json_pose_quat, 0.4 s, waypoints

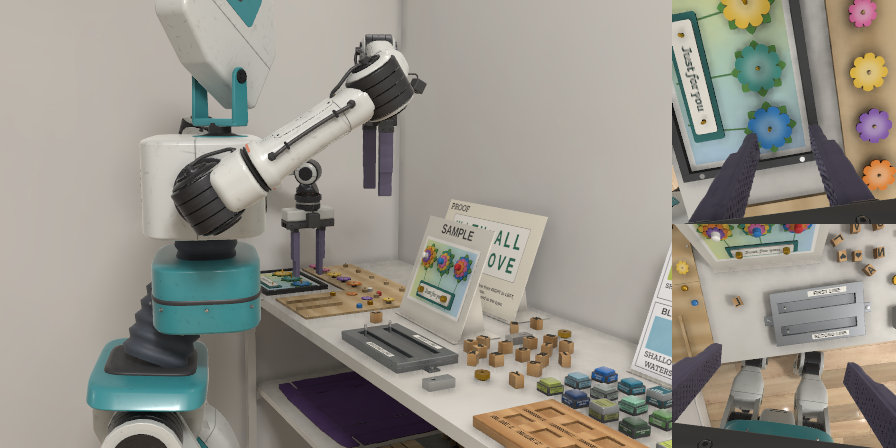R 371 31 304, 0 0 -100, 0 -100 0, 128. L 291 486 39, 0 5 -100, 97 25 1, 52. Base. Camera 59 -1370 448, 16 98 -15, 99 -16 0
{"right": {"position": [0.371, 0.031, 0.304], "rotation": [0.001, -1.000, 0.000, -0.001], "gripper": 0.128}, "left": {"position": [0.291, 0.486, 0.039], "rotation": [0.017, -0.612, -0.791, -0.021], "gripper": 0.052}, "base": [0.000, 0.000, 0.000]}

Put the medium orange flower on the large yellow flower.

{"left": {"position": [0.401, 0.452, 0.041], "rotation": [-0.001, -0.673, -0.739, -0.002], "gripper": 0.049}}
